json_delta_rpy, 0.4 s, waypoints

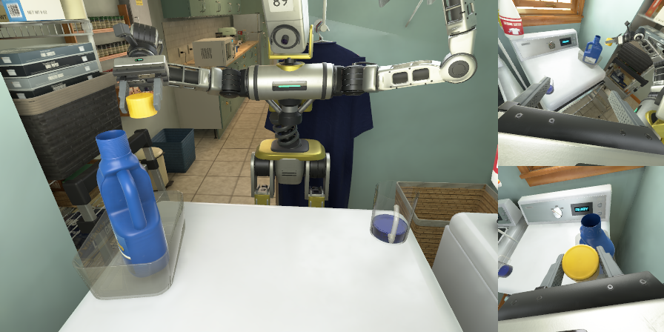R 575 -299 1294, 79 22 -57, 27 -96 0, 57. L 272 285 1463, 62 -63 -47, -71 -70 0, 110. Camera 1144 30 1453, -87 -16 -46, -15 99 -5

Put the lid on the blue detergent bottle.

{"right": {"position": {"x": 3.9, "y": -27.1, "z": 15.2}, "rotation": {"roll": 0.0, "pitch": -0.1, "yaw": -2.1}, "grip": 0.43}, "left": {"position": {"x": 0.2, "y": 0.1, "z": -0.1}}}
